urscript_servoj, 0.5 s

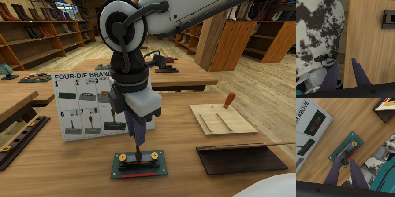R joints 152 19 -127 116 -37 66 140, 333 -80 177, 0 1 -100, -97 -24 0, 28. L joints 111 75 -97 127 102 -97 -45, 340 310 98, 0 0 -100, 99 -13 0, 38. Torso joints 239. Base. Head -24 36. Camera 150 -36 444, 74 -33 -59, -41 -91 0
servoj([2.6584, 0.3382, -2.2177, 2.0185, -0.6377, 1.1514, 2.4436]) # right
rq_move(199) # right
servoj([1.9317, 1.3066, -1.6958, 2.2242, 1.7790, -1.6889, -0.7809]) # left
rq_move(179) # left
set_torso([0.239])
set_base([0.000, 0.000, 0.0000])
set_head([-0.4181, 0.6283])

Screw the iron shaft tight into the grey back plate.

servoj([2.5061, 0.4213, -2.0500, 2.0180, -0.7893, 1.2635, 2.0444]) # right
servoj([1.9303, 1.3103, -1.6971, 2.2267, 1.7764, -1.6865, -0.7823]) # left
set_torso([0.240])
set_base([0.000, 0.000, -0.0002])
set_head([-0.4158, 0.6288])
